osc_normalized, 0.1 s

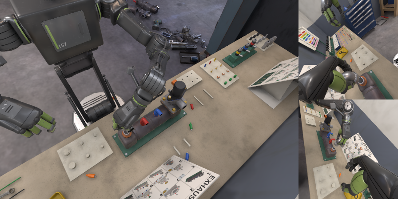R 428 -234 325, 0 0 -100, 76 65 0, 44, tips 15 17 124, 24 76 125, 6 76 125, -10 40 66, -21 39 59. L 531 2 230, 0 1 -100, 0 100 1, 24, tips 16 -27 124, 24 -65 125, 7 -66 125, -10 -43 55, -22 -42 50. Base. Camera 772 -100 821, -40 35 -85, 58 81 6

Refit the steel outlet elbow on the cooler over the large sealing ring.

[0.000, 0.003, -0.001, 0.000, 0.000, 0.000, 0.08, 0.000, 0.000, 0.000, 0.000, 0.000, 0.000, 0.000, 0.000, 0.000, 0.000, 0.000, 0.000, 0.000, 0.000, 0.000, 0.000, -0.001, -0.064, 0.000, 0.000, 0.000, 0.82, 0.000, 0.000, 0.000, 0.000, 0.000, 0.000, 0.000, 0.000, 0.000, 0.000, 0.000, 0.000, 0.000, 0.000, 0.000, 0.000, 0.000, 0.000]
